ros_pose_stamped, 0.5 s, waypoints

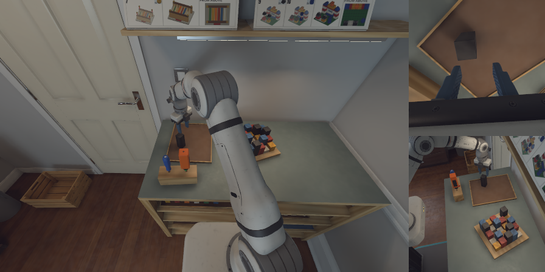R 635 275 160, 1 0 -100, 79 -61 1, 47. Base. Camera 4 151 755, 69 1 -72, 1 -100 0
pose: {position: {x: 0.6345, y: 0.2754, z: 0.1604}, orientation: {x: 0.897, y: 0.441, z: 0.003, w: 0.002}}
gripper: {position: 0.0472}
base: {forward: 0.0000, left: 0.0000, turn_left: 0.000}

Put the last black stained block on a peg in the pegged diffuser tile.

pose: {position: {x: 0.6317, y: 0.3042, z: 0.1301}, orientation: {x: 0.895, y: 0.446, z: 0.002, w: 0.002}}
base: {forward: 0.0001, left: 0.0000, turn_left: 0.000}
